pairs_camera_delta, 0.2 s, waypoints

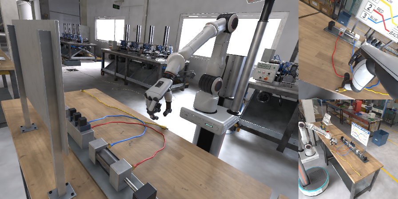R 56 91 789, 4 95 30, -76 23 -61, 20, tips 24 38 155, 24 96 157, 9 62 105, -14 57 94, -31 56 84. Base. Camera 445, 11 -93 -35

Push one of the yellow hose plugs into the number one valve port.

position x=+9 y=-4 z=+24 rotation rx=+1.4 ry=-6.6 rz=-3.3 thumb thumb_x=+0 thumb_y=+0 thumb_z=+0 index index_x=+1 index_y=+0 index_z=-1 middle middle_x=+0 middle_y=+0 middle_z=+0 ring ring_x=+0 ring_y=+0 ring_z=-1 little little_x=+0 little_y=+0 little_z=+0 | base forward=+0 left=+0 turn_left=+0.0
